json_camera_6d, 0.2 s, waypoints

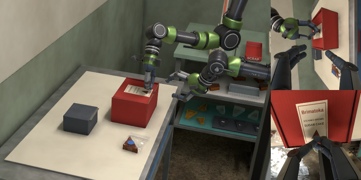R 55 -17 1919, -6 89 45, 26 -42 87, 0, tips 0 -4 144, 12 2 145, -12 2 146. L 151 -11 1789, -77 10 63, 29 94 20, 50, tips 0 34 145, 12 -33 147, -12 -33 147. Base. Camera 1849, 6 -89 -45
{"right": {"position": [0.055, -0.017, 1.919], "rotation": [-0.962, -0.172, 0.210, 0.264, -0.416, 0.870], "gripper": 0.000, "thumb": [0.000, -0.004, 0.144], "index": [0.012, 0.002, 0.145], "middle": [-0.012, 0.002, 0.146]}, "left": {"position": [0.151, -0.011, 1.789], "rotation": [0.565, -0.338, 0.753, 0.290, 0.935, 0.202], "gripper": 0.050, "thumb": [0.000, 0.034, 0.145], "index": [0.012, -0.033, 0.147], "middle": [-0.012, -0.033, 0.147]}, "base": [0.000, 0.000, 0.000]}

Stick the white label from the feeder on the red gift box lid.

{"right": {"position": [0.070, -0.066, 1.932], "rotation": [-0.963, -0.168, 0.212, 0.260, -0.360, 0.896], "gripper": 0.028, "thumb": [0.000, -0.026, 0.146], "index": [0.012, 0.024, 0.146], "middle": [-0.012, 0.026, 0.147]}, "left": {"position": [0.151, -0.011, 1.789], "rotation": [0.565, -0.338, 0.753, 0.290, 0.936, 0.202], "gripper": 0.050, "thumb": [0.000, 0.034, 0.145], "index": [0.012, -0.033, 0.147], "middle": [-0.012, -0.033, 0.146]}, "base": [0.000, 0.000, 0.000]}
